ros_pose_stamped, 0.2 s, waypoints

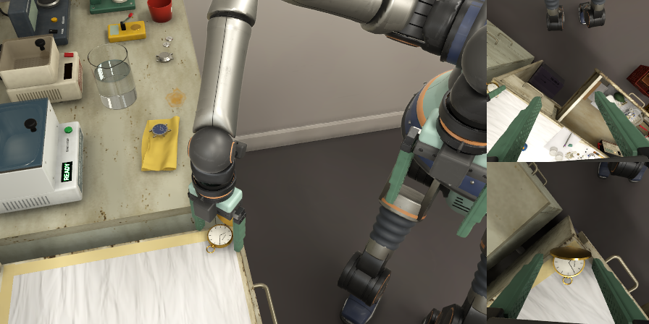R 451 -372 12, 1 0 -100, -2 100 0, 74. L 404 -74 268, 0 0 -100, 0 100 0, 80. Camera 807 -77 751, -54 -36 -76, -55 83 -1
right_pose: {position: {x: 0.4515, y: -0.3725, z: 0.0120}, orientation: {x: -0.010, y: 1.000, z: 0.001, w: 0.003}}
right_gripper: {position: 0.0737}
left_pose: {position: {x: 0.4041, y: -0.0737, z: 0.2679}, orientation: {x: 0.000, y: -1.000, z: 0.000, w: 0.000}}
left_gripper: {position: 0.0800}

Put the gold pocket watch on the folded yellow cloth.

right_pose: {position: {x: 0.4515, y: -0.3726, z: 0.0103}, orientation: {x: -0.010, y: 1.000, z: 0.001, w: 0.004}}
left_pose: {position: {x: 0.4041, y: -0.0736, z: 0.2680}, orientation: {x: 0.000, y: -1.000, z: 0.000, w: 0.000}}
